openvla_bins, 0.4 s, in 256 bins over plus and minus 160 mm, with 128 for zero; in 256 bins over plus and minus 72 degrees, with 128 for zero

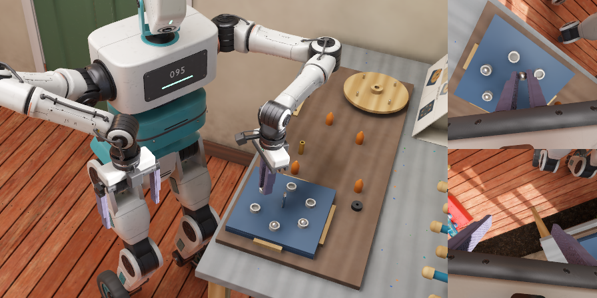R -229 150 1485, -4 73 68, 79 -40 47, 128. L 115 104 1659, -4 72 69, -37 -65 66, 18. Base. Camera 1312, 4 -73 -68

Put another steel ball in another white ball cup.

128 128 128 128 128 128 255 110 162 134 128 128 128 20 128 128 128
